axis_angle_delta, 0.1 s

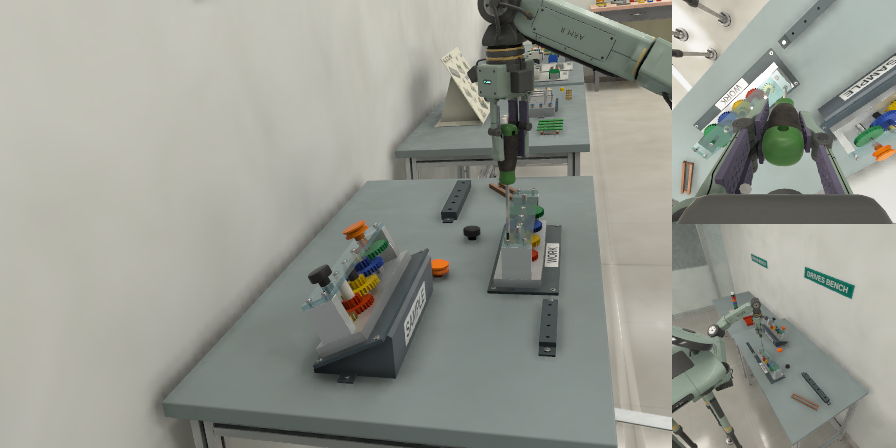R 668 134 270, 0 1 -100, 84 54 1, 33. Base. Camera 915 1337 568, 5 -95 -32, -99 -2 -11

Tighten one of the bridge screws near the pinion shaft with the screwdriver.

position: 0.0 -0.1 0.0; rotation: 0.00 0.00 1.00 16.0; gripper: 0.0
base: 0.0 0.0 0.0
